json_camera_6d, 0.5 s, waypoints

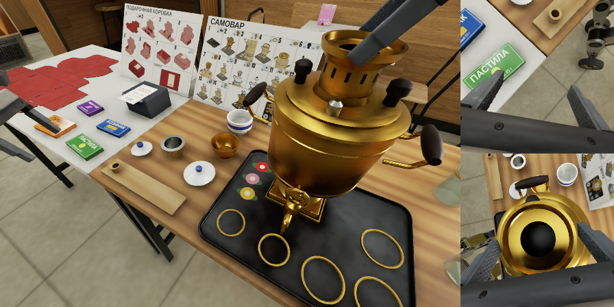R 180 -151 262, -44 43 79, 50 -62 61, 110. L -469 -29 498, 49 61 63, 1 72 -70, 92. Base. Head 0 46. Camera 440, 0 -69 -72
{"right": {"position": [0.180, -0.151, 0.262], "rotation": [-0.748, -0.661, -0.061, 0.497, -0.618, 0.609], "gripper": 0.110}, "left": {"position": [-0.469, -0.029, 0.498], "rotation": [0.873, -0.344, -0.344, 0.007, 0.716, -0.698], "gripper": 0.092}, "base": [0.000, 0.000, 0.000], "head": [-0.001, 0.804]}

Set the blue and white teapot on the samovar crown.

{"right": {"position": [0.210, -0.172, 0.241], "rotation": [-0.630, -0.772, 0.085, 0.694, -0.511, 0.508], "gripper": 0.110}, "left": {"position": [-0.468, -0.030, 0.498], "rotation": [0.873, -0.344, -0.345, 0.007, 0.717, -0.697], "gripper": 0.092}, "base": [0.000, 0.000, 0.000], "head": [-0.002, 0.803]}
